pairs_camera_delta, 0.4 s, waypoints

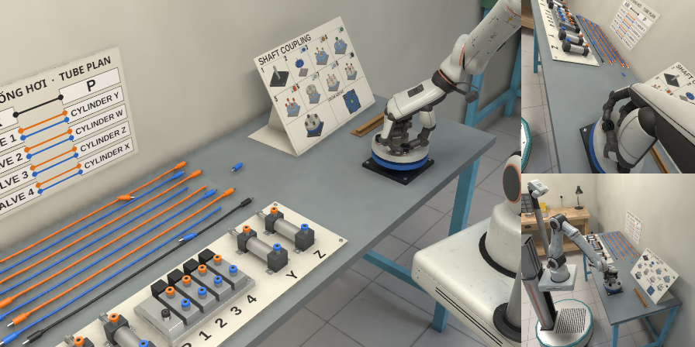R 373 -58 1491, 4 83 56, -100 -1 8, 3, tips 13 48 155, 37 81 156, 9 63 99, -14 59 89, -30 58 80. Base. Camera 880, -4 -83 -56

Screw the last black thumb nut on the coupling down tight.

position x=+0 y=+0 z=+0 grip=-3 thumb thumb_x=+13 thumb_y=+3 thumb_z=-3 index index_x=-10 index_y=-3 index_z=-3 middle middle_x=+0 middle_y=+0 middle_z=+0 ring ring_x=+0 ring_y=+0 ring_z=-1 little little_x=+0 little_y=+0 little_z=+0 | base forward=+0 left=-1 turn_left=+0.0
